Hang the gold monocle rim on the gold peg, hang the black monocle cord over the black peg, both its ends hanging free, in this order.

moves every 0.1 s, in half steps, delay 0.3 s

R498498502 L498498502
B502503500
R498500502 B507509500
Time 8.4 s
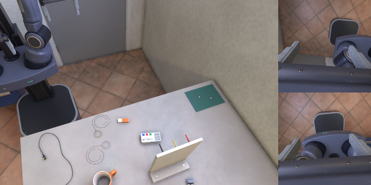C556 R360657399500600500409500458110e283608409 L425633438500600500409500458110e372607485

B515519500
B522528500
B528537499
B533544499
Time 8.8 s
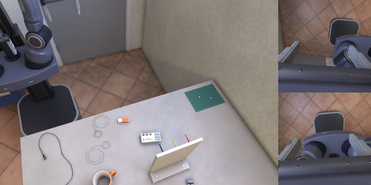C556 R362657399500600500409500458110e285608409 L427632438500600500409500458110e374607485

B537549499
B540552500
B541553500
B542554499
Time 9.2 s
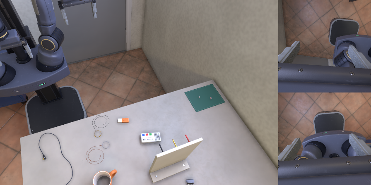C556 R382657394500600500409500458110e302608405 L448633433500600500409500458110e392607481

B539551499
B536547499
B531541500
B525533500
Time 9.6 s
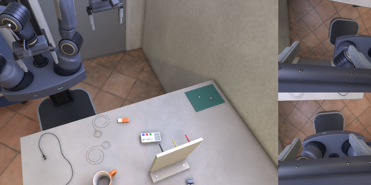C556 R410657388500600500409500458110e329608399 L476633427500600500409500458110e419607475

B520526500
B512515500
hold
L494498501
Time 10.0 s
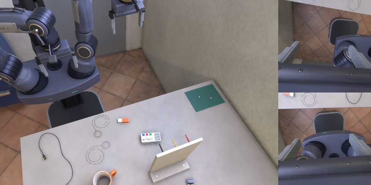C556 R430657384500600500409500458110e351608394 L496633422500600500409500458110e440607470

hold
hold
hold
hold
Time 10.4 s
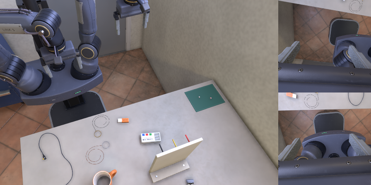C556 R432657383500600500409500458110e356608393 L498633422500600500409500458110e445607469

hold
L496502500
L489516489
L482534476500502500493
L473554461500504500500
